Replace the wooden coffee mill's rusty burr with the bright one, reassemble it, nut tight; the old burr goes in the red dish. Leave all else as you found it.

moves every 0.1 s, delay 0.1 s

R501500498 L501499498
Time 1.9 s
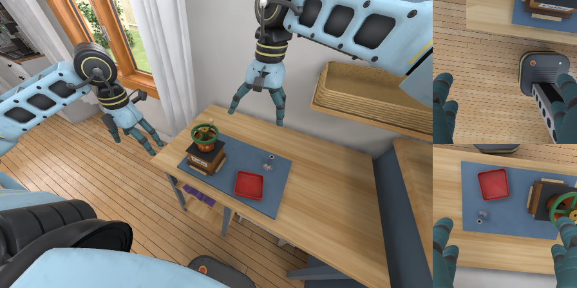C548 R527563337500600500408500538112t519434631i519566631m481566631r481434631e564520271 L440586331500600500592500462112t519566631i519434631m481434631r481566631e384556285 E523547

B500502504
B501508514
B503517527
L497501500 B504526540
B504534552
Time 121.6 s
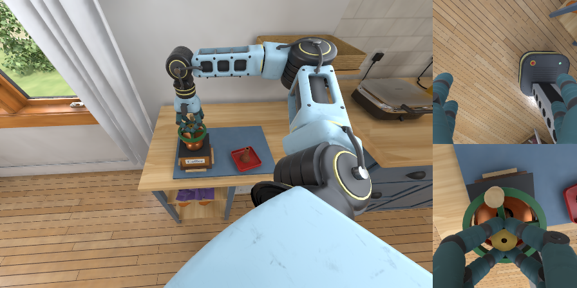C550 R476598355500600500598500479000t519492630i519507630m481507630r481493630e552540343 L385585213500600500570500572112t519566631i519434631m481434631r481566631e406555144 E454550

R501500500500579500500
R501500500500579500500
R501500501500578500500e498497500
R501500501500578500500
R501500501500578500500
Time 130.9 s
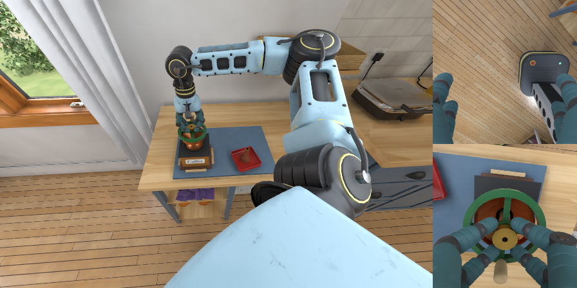C550 R476598355500600500402500481016t519484632i519516631m481515631r481484631e552536342 L385585213500600500570500572112t519566631i519434631m481434631r481566631e406555144 E454550

R501494500500449500500r500500499
R501493500500433501500i500499500m500499500r500501500e500500500
R501494499500425501500i500499500m500499500r500501500
R501496499501422501500
R501498499501421500500i500499500
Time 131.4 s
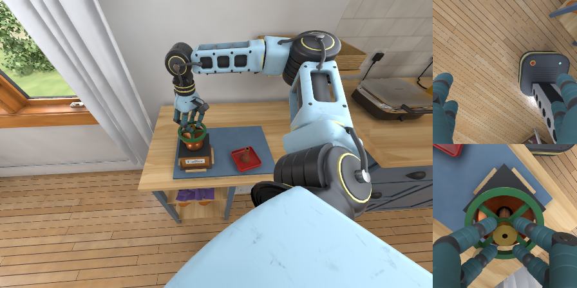C550 R476596355500600499443499418017t519484631i519517631m481517631r481483631e552537342 L385585213500600500570500572112t519566631i519434631m481434631r481566631e406555144 E454550

R501499500501421500500e499503501
R501500500501421500500
R501500500500421500500
R501500499500421500500e500500500
R501499499500422500500
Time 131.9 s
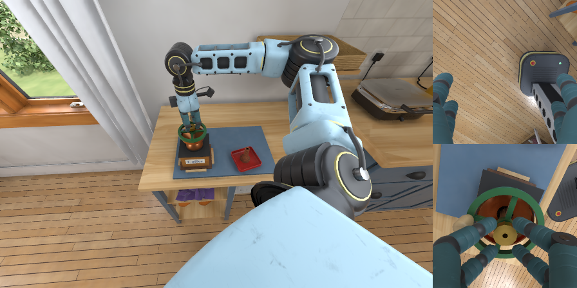C550 R476596355500600500547500412017t519484631i519516631m481516631r481483631e552539343 L385585213500600500570500572112t519566631i519434631m481434631r481566631e406555144 E454550

R501499499500422500500
R501499499501421501500
R501499500500421501500
R501500500500421501500e499503501
R501500500500422500500
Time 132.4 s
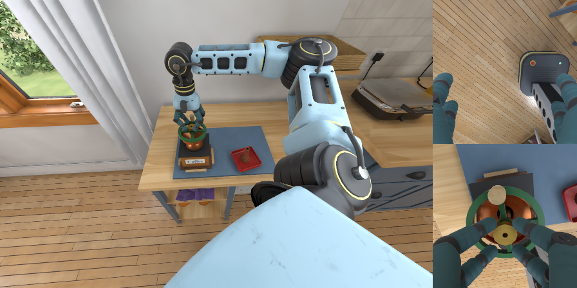C550 R476596355500600499600500502017t519484631i519516631m481516631r481483631e552540343 L385585213500600500570500572112t519566631i519434631m481434631r481566631e406555144 E454550

R501500499501421500500
R501500499501421500500
R501500499500421501500e500501500
R501502500500422501500
R501505500500422501500
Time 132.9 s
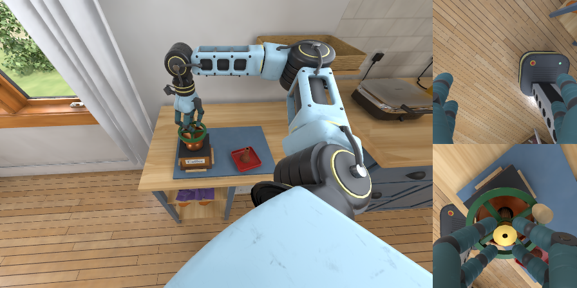C550 R476596355500600500553500585017t519484631i519516631m481516631r481483631e552541343 L385585213500600500570500572112t519566631i519434631m481434631r481566631e406555144 E454550

R501507500500425500500
R501506499500445500500
hold
hold
hold
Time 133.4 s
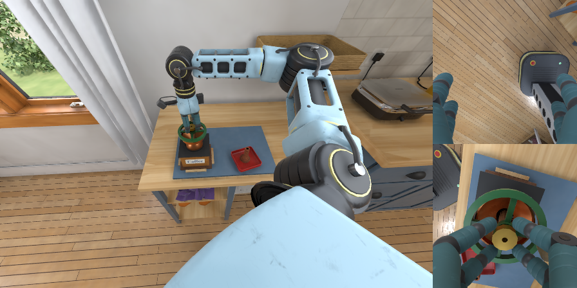C550 R476598355500600500466500594017t519484631i519516631m481516631r481483631e552542343 L385585213500600500570500572112t519566631i519434631m481434631r481566631e406555144 E454550

hold
hold
Rt500506500i500495500m500494500r500505500
R501499500501502500500
R501499500501503500500t500506500i500495500m500494500r500505500
Rt500506500i500495500m500494500r500505500
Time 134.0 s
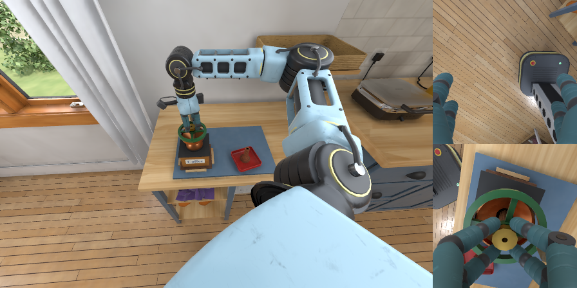C550 R476598355500600500466500594008t519488632i519513631m481512632r481487631e552542343 L385585213500600500570500572112t519566631i519434631m481434631r481566631e406555144 E454550

R501500499500503500500t500506499i500495500m500499499r500505500
R501500499500503500500i500499500m500498499r500501500
R501500500500505500500t500505497i500493497m500492496r500506497
R501500500500511500500t500508496i500487494m500485494r500512494
R501499500500530500500t500510494i500483491m500482491r500516492e500495499
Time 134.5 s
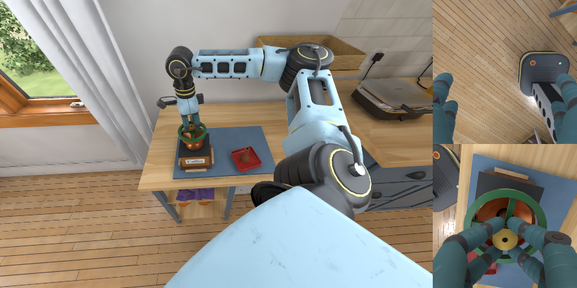C550 R476598355500600500471500596001t519492631i519510631m481510631r481490631e552542343 L385585213500600500570500572112t519566631i519434631m481434631r481566631e406555144 E454550

R501499500500551500500t499509495i500485492m500484492
R501499499500567500500
R501498499500575500500
R501498499500578501500
R501498499500579501500e501495499
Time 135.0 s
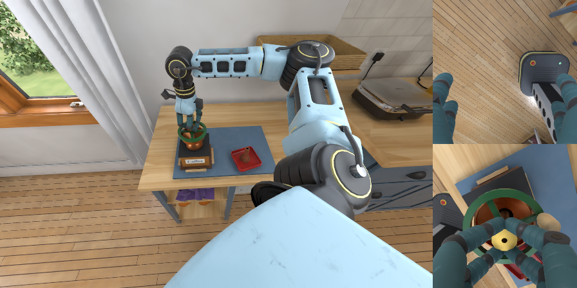C550 R476598355500600500535500594000t519494630i519507630m481507630r481491630e552541343 L385585213500600500570500572112t519566631i519434631m481434631r481566631e406555144 E454550

R501498499500579500500
R501498499500579500500
R501498499500578500500
R501498499500578500500
R501498499500579500500e498497500
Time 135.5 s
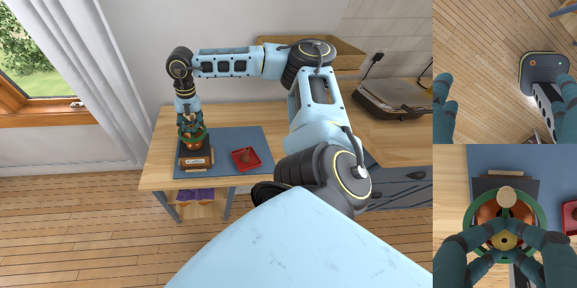C550 R476599355500600500600500500000t519494630i519507630m481507630r481491630e552540343 L385585213500600500570500572112t519566631i519434631m481434631r481566631e406555144 E454550

R501498499500579500500
R501498500500579500500
R501498500500579500500e498494499
R501498500500579500500
R501498500500579500500
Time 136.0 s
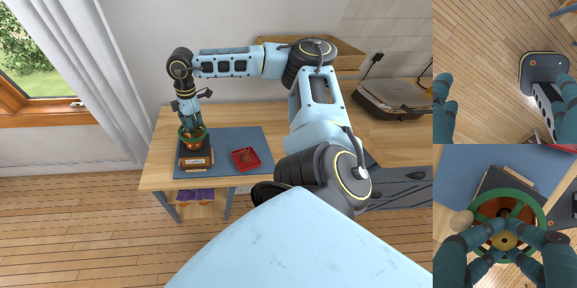C550 R476599355500600500546500411000t519494630i519507630m481507630r481492630e552540343 L385585213500600500570500572112t519566631i519434631m481434631r481566631e406555144 E454550

R501498500500578500500
R501498500500578500500e498495499
R501498500500578500500
R501498500500579500500
R501498500500579500500
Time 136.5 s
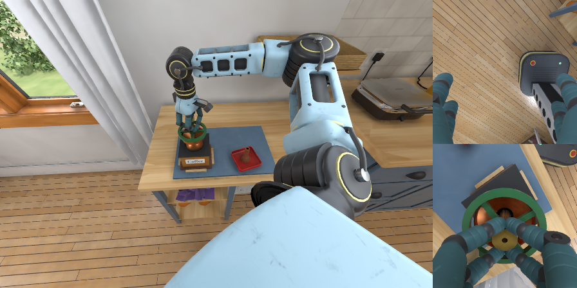C550 R476599355500600500451500413000t519494630i519507630m481507630r481492630e552538342 L385585213500600500570500572112t519566631i519434631m481434631r481566631e406555144 E454550

R501498500500575500500e498494499
R501498500500554500500
R501498500500531500500
hold
hold
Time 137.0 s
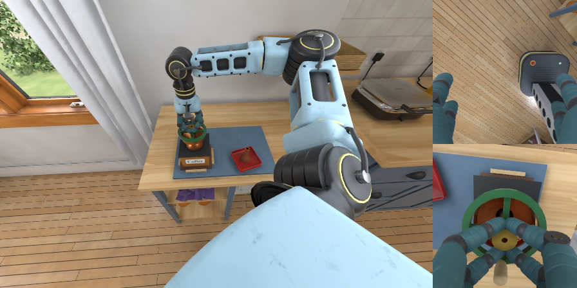C550 R476599355500600500401500483000t519494630i519507630m481507630r481492630e552536342 L385585213500600500570500572112t519566631i519434631m481434631r481566631e406555144 E454550

hold
hold
R501498500500499500500t500504498i500493497m500493497r500507497
R501498500500498500500t500501500i500501500m500501500r500501500
R501498500500497500500t500498500i500502500m500502500r500498500
R501498500500496500500t500496500i500504500m500504500r500496500
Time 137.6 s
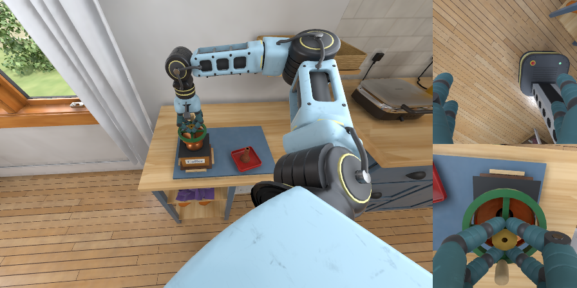C550 R476599355500600500401500485000t520493630i519509630m481509631r481491631e552536342 L385585213500600500570500572112t519566631i519434631m481434631r481566631e406555144 E454550

R501499499500495500500t499493500i500505500m500506500r500494500
R501498499500490500500t499492500i500506500m500507500r500493500
R501497499500470500500t499492501i500506500m500506500
R502494500500449500500t500496501i500503500m500503500r500498500
R502493500500432500500t500500501m500501500
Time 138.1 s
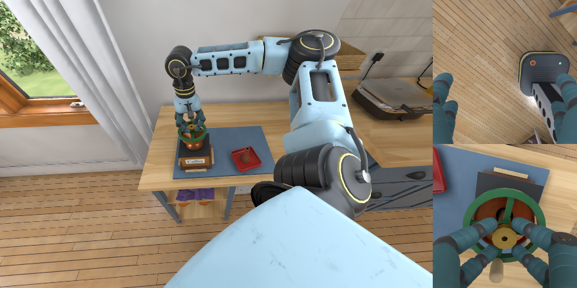C550 R476598355500600500406500466017t519483631i519516631m481516631r481483631e552536342 L385585213500600500570500572112t519566631i519434631m481434631r481566631e406555144 E454550

R501494499500425500500e500500500
R501496499500422500500
R501498499500422500500
R501499499500422500500
R501500500500422500500
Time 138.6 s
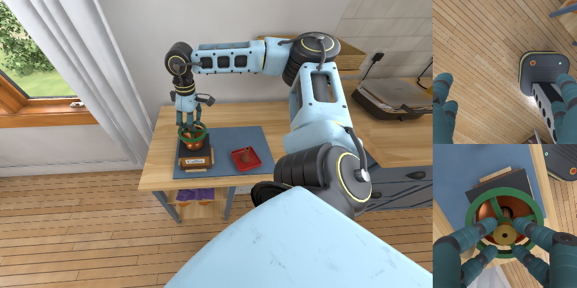C550 R476596355500600500482500402017t519484631i519517631m481517631r481483631e552537342 L385585213500600500570500572112t519566631i519434631m481434631r481566631e406555144 E454550

R501500500500421500500e499503501
R501500500501421500500
R501499499501421500500
R501499499501421500500e500500500
R501499499500422500500
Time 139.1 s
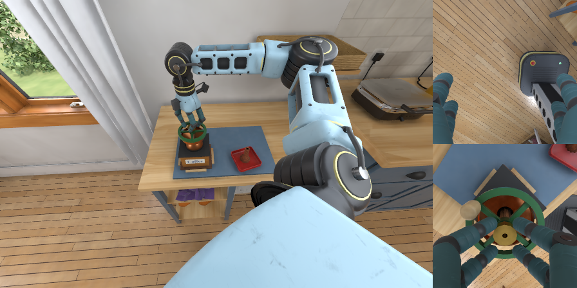C550 R476596355500600500580500440017t519484631i519517631m481517631r481483631e552539343 L385585213500600500570500572112t519566631i519434631m481434631r481566631e406555144 E454550

R501499500500422500500
R501500499500422500500
R501500500500421500500
R501500499500421500500e498503501
R501499500500421500500
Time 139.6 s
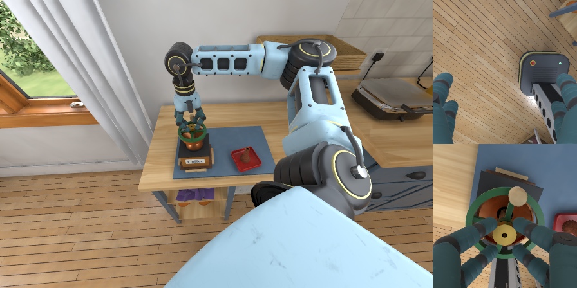C550 R476596355500600500590500544017t519484631i519517631m481517631r481483631e552540343 L385585213500600500570500572112t519566631i519434631m481434631r481566631e406555144 E454550

R501501499500422500500
R501502499500422500500e500500500
R501505499500421500500
R501506500500425500500
R501506500500446500500
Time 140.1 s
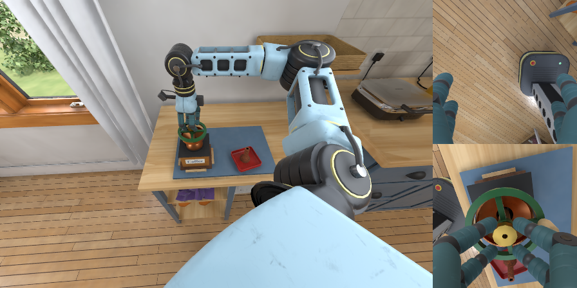C550 R476597355500600500502500600017t519484631i519517631m481517631r481483631e552541343 L385585213500600500570500572112t519566631i519434631m481434631r481566631e406555144 E454550

R501503500500469500500
hold
hold
hold
hold
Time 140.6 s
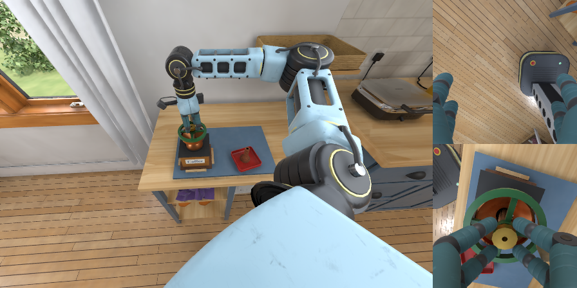C550 R476598355500600500465500594017t519484631i519517631m481517631r481483631e552542343 L385585213500600500570500572112t519566631i519434631m481434631r481566631e406555144 E454550

R501500499500502501500t500505500i500496501m500496501r500504501
hold
R501499499500503501500t500505500i500496500m500496500r500504500
R501499499500503500500t500506500i500494500m500494500r500506500
R500499499500503500500t500501500i500494500m500494500r500506500
R500500500500504500500i500499500m500499500
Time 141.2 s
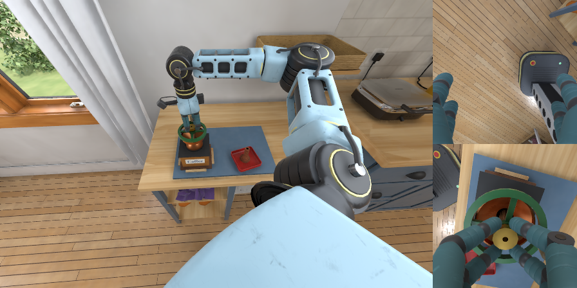C550 R476598355500600500468500595006t519490632i519512632m481512632r481489631e553542343 L385585213500600500570500572112t519566631i519434631m481434631r481566631e406555144 E454550

R501500500500505500500t500504498i500496498m500495498r500504498
R501500499500511500500t500509497i500490495m500490495r500510495
R501500499500530500500t500510496i500488494m500487494r500512494
R501500500500551500500m500489495e498497500
R501499500500567500500i500489495m500489495
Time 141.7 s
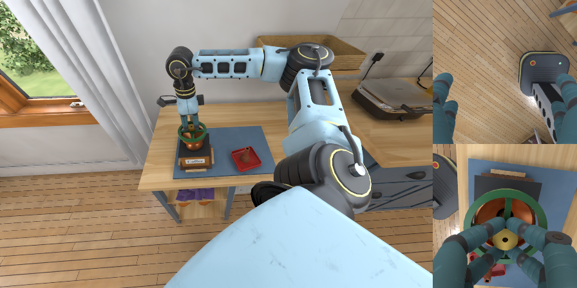C550 R476599355500600500482500598000t519493630i519509630m481509630r481491631e552542343 L385585213500600500570500572112t519566631i519434631m481434631r481566631e406555144 E454550

R501499499500574500500t499507497i500488495m500488495r500512495
R501499499500577500500t499508496i500487494m500487494r500513493
R501499499500578500500i500486493m500486493r500514493e500495499
R501499499500579500500
R501499499500579500500
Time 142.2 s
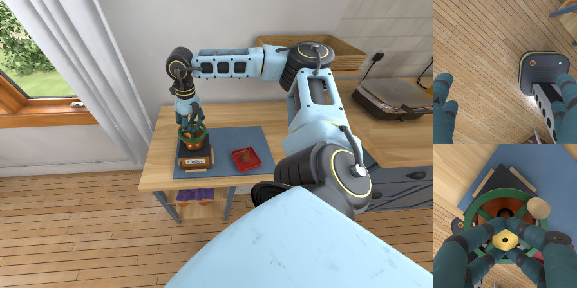C550 R476599355500600500579500561000t519494630i519508630m481508630r481493630e552542343 L385585213500600500570500572112t519566631i519434631m481434631r481566631e406555144 E454550

R501499499500579501500
R501499499500578500500
R501499499500578500500e500495499
R501499499500578500500
R501499499500579500500
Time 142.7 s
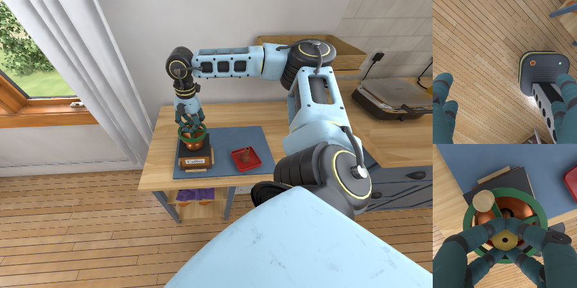C550 R476599355500600500595500467000t519494630i519508630m481508630r481492630e552540343 L385585213500600500570500572112t519566631i519434631m481434631r481566631e406555144 E454550

R501499499500579500500
R501499499500579500500
R501499499500578500500e499494499
R501499499499578500500
R501499499499578500500
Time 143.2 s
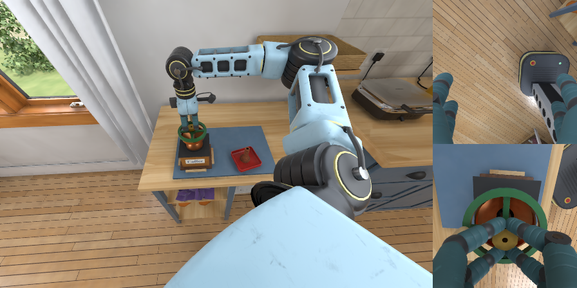C550 R476599355500600500503500400000t519494630i519508630m481508630r481492630e552539342 L385585213500600500570500572112t519566631i519434631m481434631r481566631e406555144 E454550

R501499499500579500500
R501499499500579500500
R501499499500579500500e499495499
R501499499500574500500
R501499499500554500500
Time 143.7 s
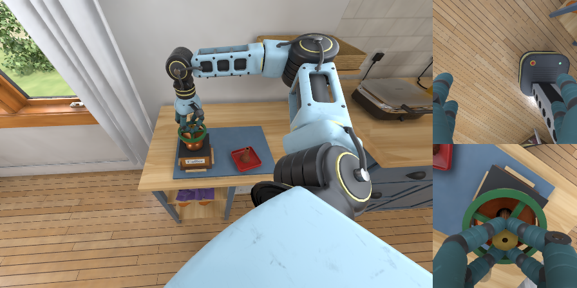C550 R476599355500600500412500452000t519494630i519508630m481508630r481492630e552538342 L385585213500600500570500572112t519566631i519434631m481434631r481566631e406555144 E454550

hold
R501499499500512501500
hold
hold
hold
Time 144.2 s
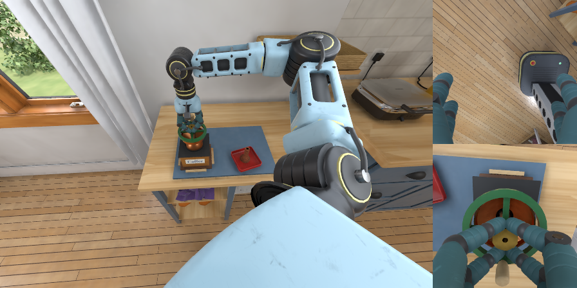C550 R476599355500600500401500486000t519494630i519508630m481508630r481493630e552537342 L385585213500600500570500572112t519566631i519434631m481434631r481566631e406555144 E454550

Rt499506497i500489495m500489495r500511494
R500499499500498500500t499500499i500496498m500496498r500503498
Rt499492501i500505501m500505501r500495501
R501499499500497500500t499490501i500508501m500508501r500492501
R501499499500495500500t500491501i500509501m500509501r500492501
R501499499500489500500t500493501i500507501m500508501r500493501
R501496500500470500500t500498500i500503500m500503500r500497500
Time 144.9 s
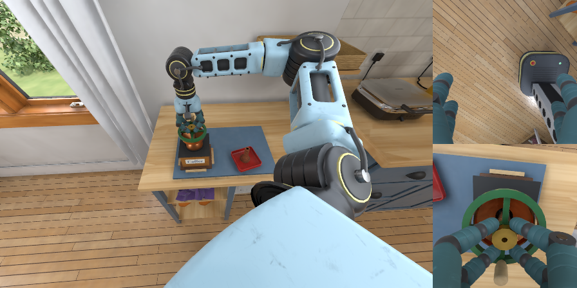C550 R476599355500600500401500483014t518485631i519514631m481514631r481486631e552537342 L385585213500600500570500572112t519566631i519434631m481434631r481566631e406555144 E454550

R501494500500449500500i500500501r500500499
R501493500500433500500t500502500i500499500m500499500r500501500e499500500
R501494500500426500500r500501500e499499500
R501496499501424500500t500501500m500499500
R501498499501423500500
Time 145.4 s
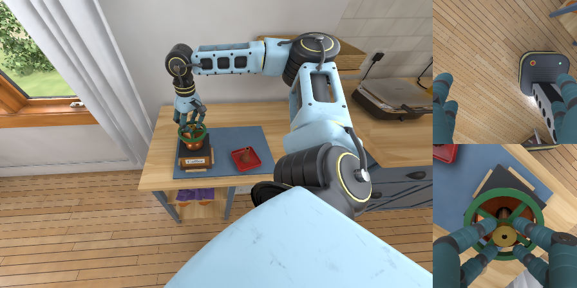C550 R476597355500600500426499433018t519483631i519517631m481517631r481483631e552537342 L385585213500600500570500572112t519566631i519434631m481434631r481566631e406555144 E454550

R501499499501422500500
R501499500500422500500
R501500500500422500500e498502501
R501500500500423500500
R501500499501423500500
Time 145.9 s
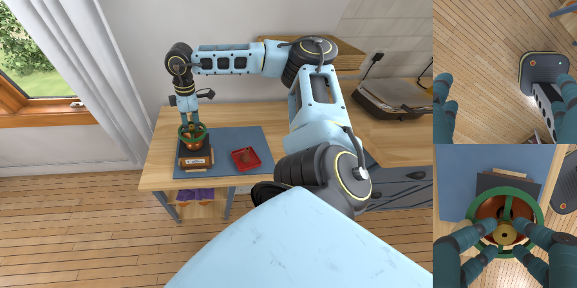C550 R476597355500600500534500406017t519484631i519516631m481517631r481484631e552539343 L385585213500600500570500572112t519566631i519434631m481434631r481566631e406555144 E454550

R501499499501422500500
R501499499500422501500e500501500
R501500500500422500500
R501499500500423500500
R501499500501423500500
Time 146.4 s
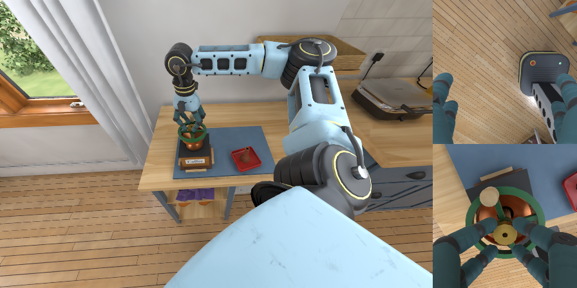C550 R476597355500600500599500487017t519484631i519516631m481517631r481484631e552540343 L385585213500600500570500572112t519566631i519434631m481434631r481566631e406555144 E454550

R501499499500422500500
R501500499500422501500e500500500
R501501499500422501500
R501503500500422501500
R501505500500422500500
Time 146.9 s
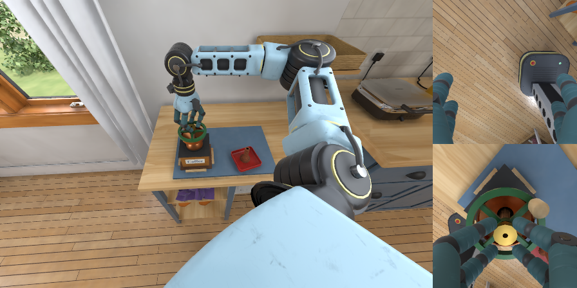C550 R476597355500600500558500582017t519484631i519516631m481517631r481484631e552541343 L385585213500600500570500572112t519566631i519434631m481434631r481566631e406555144 E454550

R501507500500426500500
R501505499500447500500
R501503499500470500500
hold
hold
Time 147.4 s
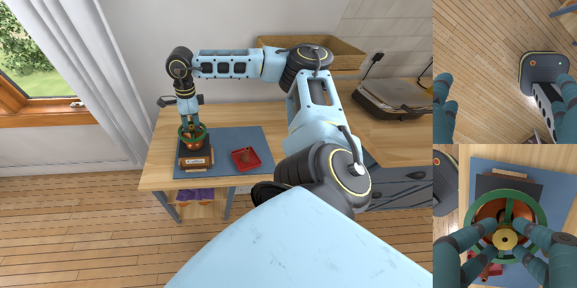C550 R476599355500600500474500597017t519484631i519516631m481517631r481484631e552543343 L385585213500600500570500572112t519566631i519434631m481434631r481566631e406555144 E454550

hold
hold
R501500500501501500500t500505500i500495500m500495500r500505500
R501500500501502500500
R501500500501503500500i500495500m500495500r500505500
R501499500500503500500t500505500i500495500m500495500r500505500
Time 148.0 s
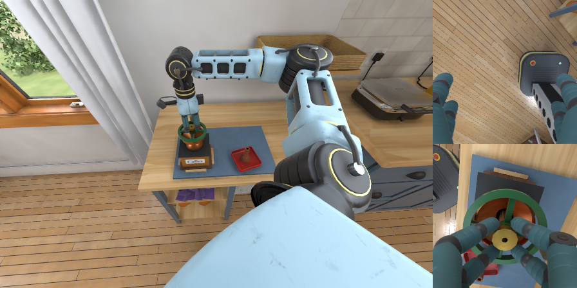C550 R476599355500600500472500596010t519487631i519514631m481514631r481487631e552543343 L385585213500600500570500572112t519566631i519434631m481434631r481566631e406555144 E454550

R501499500500503500500t500499500i500495500m500499500r500501500
R501499500500504500500t500501499i500498499m500498499r500502499
R501500499500505501500t500504498i500493497m500493497r500508497
R502500499500510501500t500509496i500488494m500486494r500514494
R502499499500529501500t500511495i500484492m500484492r500517492e500495499
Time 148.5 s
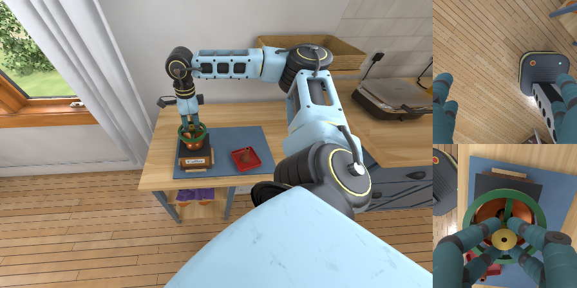C550 R476599355500600500477500597005t519489631i519510631m481511631r481488631e552543343 L385585213500600500570500572112t519566631i519434631m481434631r481566631e406555144 E454550

R501499499500551500500t500509496m500486493
R501499499500567500500i500487493
R501498499500574500500
R501498499500576500500
R501499499500577500500e499497500
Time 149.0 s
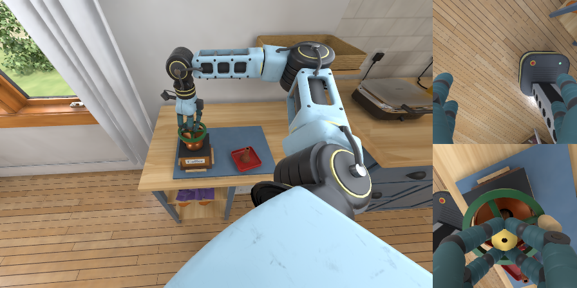C550 R476599355500600500541500591000t519493629i519507630m481507629r481492630e552542343 L385585213500600500570500572112t519566631i519434631m481434631r481566631e406555144 E454550

R501499499500577501500
R501498499500578501500
R501498499500578500500
R501498499500578500500e499495499
R501499500500577500500
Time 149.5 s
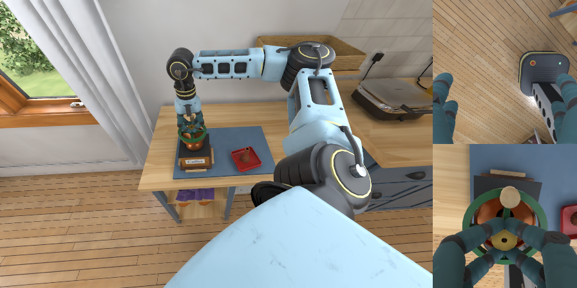C550 R476599355500600500600500506000t519493629i519507630m481507629r481492630e552542343 L385585213500600500570500572112t519566631i519434631m481434631r481566631e406555144 E454550

R501499500500577500500
R501498500500577500500
R501499500500578500500e498497500
R501499500500578500500
R501499500500578501500
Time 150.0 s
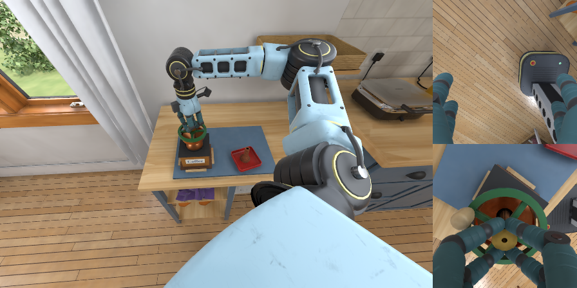C550 R476599355500600500553500415000t519493629i519507630m481507629r481492630e552540343 L385585213500600500570500572112t519566631i519434631m481434631r481566631e406555144 E454550

R501499500500577501500e499495499
R501498500500577501500
R501498500499577500500
R501499500499578500500
R501499500500578500500e499495499
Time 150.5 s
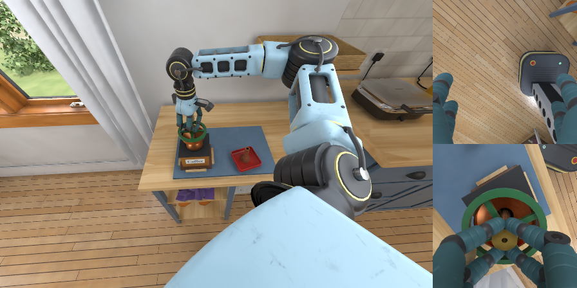C550 R476599355500600500450500413000t519493629i519507630m481507629r481492630e552539343 L385585213500600500570500572112t519566631i519434631m481434631r481566631e406555144 E454550

R501499500500574500500
R501498500500553500500
R501498500500530501500
hold
hold
